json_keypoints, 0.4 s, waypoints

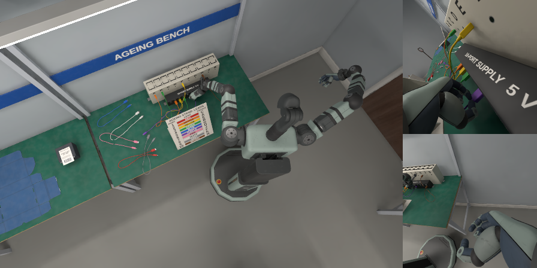R 446 -433 1146, -53 60 -60, 82 18 -54, 10, tips 14 23 91, 14 55 91, 6 37 62, -8 34 56. L 522 408 836, 10 5 -99, 44 -90 0, 0, tips 13 -34 90, 15 -48 92, 5 -38 53, -9 -37 47. Base. Camera -307 412 2523, 30 -3 -95, -3 -100 2
{"right": {"points": [509.2, -505.3, 1218.0, 433.4, -435.7, 1154.5, 458.1, -430.1, 1138.2], "thumb": [14.4, 23.1, 90.7], "index": [14.5, 55.1, 91.5], "middle": [5.6, 36.5, 62.1], "ring": [-8.4, 33.5, 55.6]}, "left": {"points": [509.5, 402.3, 955.1, 526.1, 398.9, 835.9, 517.4, 416.9, 835.8], "thumb": [13.1, -34.1, 90.1], "index": [15.2, -48.0, 92.5], "middle": [5.5, -37.9, 52.6], "ring": [-8.6, -36.6, 46.8]}, "base": [0.0, 0.0, 0.000]}

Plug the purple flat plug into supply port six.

{"right": {"points": [509.9, -505.3, 1217.9, 433.8, -435.9, 1154.5, 458.9, -430.3, 1137.9], "thumb": [14.1, 22.4, 91.1], "index": [14.7, 55.4, 91.7], "middle": [5.6, 36.3, 61.9], "ring": [-8.4, 33.5, 55.7]}, "left": {"points": [503.3, 399.3, 953.8, 520.5, 395.7, 834.7, 511.7, 414.0, 834.6], "thumb": [15.9, -42.3, 85.3], "index": [17.2, -39.2, 87.0], "middle": [5.4, -37.9, 53.4], "ring": [-8.6, -35.7, 47.6]}, "base": [0.2, 0.1, 0.000]}
